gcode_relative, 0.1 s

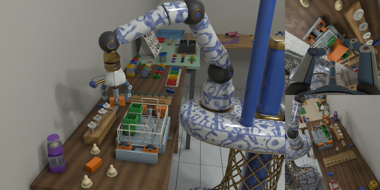R 454 280 229, -2 -15 -99, 35 -93 13, 42, tips 0 -7 145, 36 20 146, -34 19 146. Base. Camera 121 1182 686, 23 -88 -41, -97 -24 -1

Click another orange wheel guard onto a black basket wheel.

G91 G1 X-10.2 Y16.9 Z-14.0 A-0.6 B-0.4 C-5.0 S27.4
